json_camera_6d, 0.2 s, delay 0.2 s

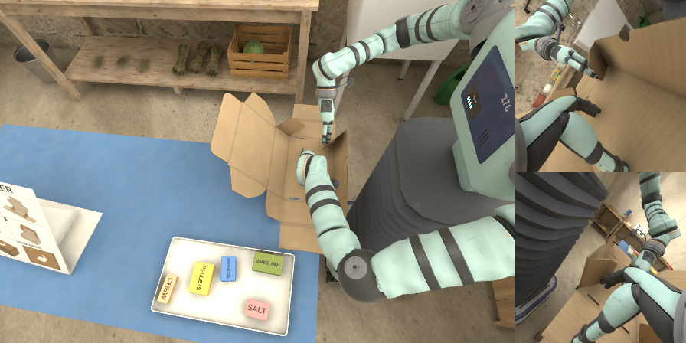R 239 -142 960, 14 53 84, -15 85 -51, 81, tips 12 -11 103, 17 88 105, 3 89 105. L 151 -7 913, -9 45 89, -15 88 -46, 81, tips 14 10 102, 18 -86 105, 4 -90 105. Base. Camera 1616, -7 -48 -87
{"right": {"position": [0.239, -0.142, 0.960], "rotation": [0.978, 0.057, -0.199, -0.153, 0.845, -0.512], "gripper": 0.081, "thumb": [0.012, -0.011, 0.103], "index": [0.017, 0.088, 0.105], "middle": [0.003, 0.089, 0.105]}, "left": {"position": [0.151, -0.007, 0.913], "rotation": [0.984, 0.178, 0.012, -0.153, 0.876, -0.457], "gripper": 0.081, "thumb": [0.014, 0.010, 0.102], "index": [0.018, -0.086, 0.105], "middle": [0.004, -0.090, 0.105]}, "base": [0.000, 0.000, 0.000]}

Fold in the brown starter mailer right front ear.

{"right": {"position": [0.257, -0.120, 0.955], "rotation": [0.977, 0.051, -0.209, -0.155, 0.841, -0.519], "gripper": 0.081, "thumb": [0.012, -0.011, 0.103], "index": [0.018, 0.090, 0.104], "middle": [0.003, 0.089, 0.105]}, "left": {"position": [0.152, -0.001, 0.922], "rotation": [0.983, 0.181, 0.003, -0.158, 0.862, -0.481], "gripper": 0.069, "thumb": [0.014, 0.006, 0.102], "index": [0.018, -0.075, 0.107], "middle": [0.006, -0.091, 0.107]}, "base": [0.000, 0.000, 0.000]}
